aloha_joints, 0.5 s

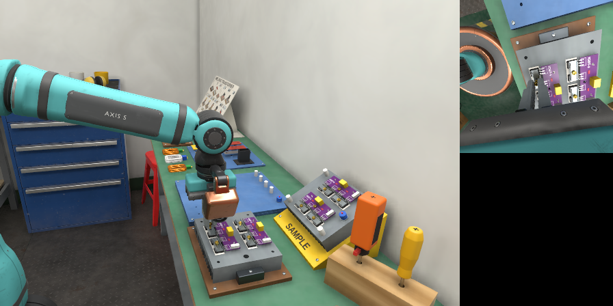R joints 47 -13 118 0 75 85, 370 -335 71, 0 0 -100, 73 -68 0, 8. Base. Camera -185 -689 497, 82 45 -36, 49 -87 3
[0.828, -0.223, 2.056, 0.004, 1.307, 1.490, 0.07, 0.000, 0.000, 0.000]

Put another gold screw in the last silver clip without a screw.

[0.823, -0.219, 2.061, 0.002, 1.298, 1.496, 0.05, 0.000, 0.000, 0.000]
